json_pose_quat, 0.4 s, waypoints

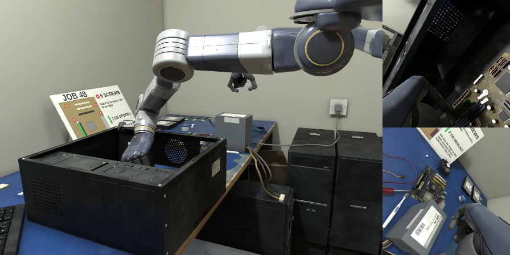R 632 -135 254, -1 -31 -95, 90 41 -14, 26, tips 16 18 107, 17 75 107, 6 44 74, -10 40 66, -22 39 60. L 468 433 59, -29 -10 -95, 46 -89 -5, 0, tips 15 -38 124, 17 -51 125, 6 -45 63, -10 -43 56, -22 -42 51. Base. Camera -265 775 411, 79 -56 -24, -58 -81 -2
{"right": {"position": [0.632, -0.135, 0.254], "rotation": [0.079, 0.526, 0.836, -0.135], "gripper": 0.026, "thumb": [0.016, 0.018, 0.107], "index": [0.017, 0.075, 0.107], "middle": [0.006, 0.044, 0.074], "ring": [-0.010, 0.040, 0.066], "little": [-0.022, 0.039, 0.060]}, "left": {"position": [0.468, 0.433, 0.059], "rotation": [0.015, 0.959, 0.238, -0.154], "gripper": 0.000, "thumb": [0.015, -0.038, 0.124], "index": [0.017, -0.051, 0.125], "middle": [0.006, -0.045, 0.063], "ring": [-0.010, -0.043, 0.056], "little": [-0.022, -0.042, 0.051]}, "base": [0.000, 0.000, 0.000]}

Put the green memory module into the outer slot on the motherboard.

{"right": {"position": [0.632, -0.135, 0.253], "ring": [-0.010, 0.040, 0.065]}, "left": {"position": [0.467, 0.434, 0.057], "rotation": [0.017, 0.960, 0.229, -0.158], "thumb": [0.018, -0.050, 0.120], "index": [0.019, -0.038, 0.120], "little": [-0.021, -0.041, 0.051]}}
